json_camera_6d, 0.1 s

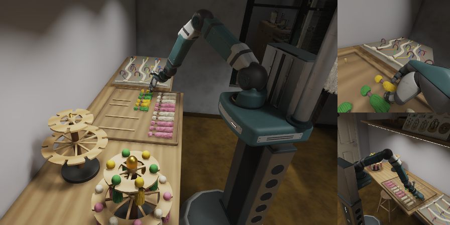R -121 -145 1449, -48 78 39, -15 -51 85, 17, tips 15 24 124, 15 70 125, 6 43 74. Base. Camera 658, 6 -86 -51
{"arm": {"position": [-0.121, -0.145, 1.449], "rotation": [-0.864, -0.350, -0.363, -0.147, -0.514, 0.845], "gripper": 0.017, "thumb": [0.015, 0.024, 0.124], "index": [0.015, 0.070, 0.125], "middle": [0.006, 0.043, 0.074]}, "base": [0.000, 0.000, 0.000]}

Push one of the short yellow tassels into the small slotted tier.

{"arm": {"position": [-0.123, -0.139, 1.452], "rotation": [-0.864, -0.345, -0.366, -0.152, -0.515, 0.844], "gripper": 0.017, "thumb": [0.016, 0.025, 0.124], "index": [0.016, 0.069, 0.125], "middle": [0.006, 0.043, 0.074]}, "base": [0.000, 0.000, 0.001]}
